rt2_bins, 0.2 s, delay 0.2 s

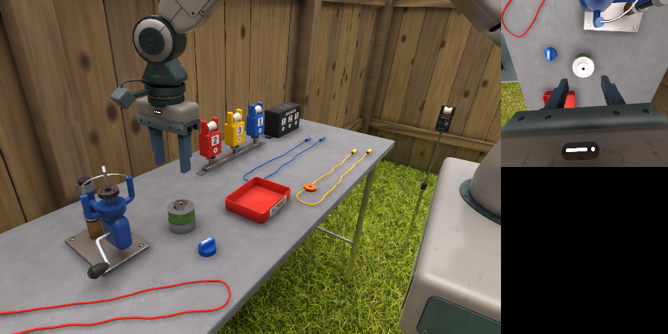R 612 121 912, 1 0 -100, 100 6 1, 55. Camera 185 500 1181, 48 -75 -45, -83 -55 2

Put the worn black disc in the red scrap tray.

0 135 164 142 128 127 128 158
